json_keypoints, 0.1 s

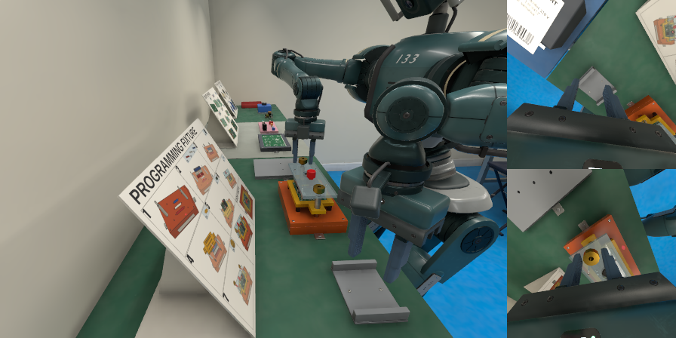R 312 -50 124, 0 0 -100, -94 35 0, 36. L 314 382 143, 0 0 -100, 51 -86 0, 45. Base. Camera 487 633 400, -3 -91 -41, -100 4 -2
{"right": {"points": [312.3, -50.4, 243.5, 338.3, -59.8, 123.5, 285.9, -40.2, 123.6]}, "left": {"points": [313.7, 381.7, 262.6, 330.8, 353.8, 142.6, 297.7, 409.7, 142.5]}, "base": [0.0, 0.0, 0.000]}

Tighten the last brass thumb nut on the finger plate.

{"right": {"points": [311.8, -50.9, 243.5, 339.2, -47.2, 123.5, 283.6, -54.1, 123.6]}, "left": {"points": [313.9, 381.7, 262.5, 330.8, 353.7, 142.6, 297.7, 409.6, 142.5]}}
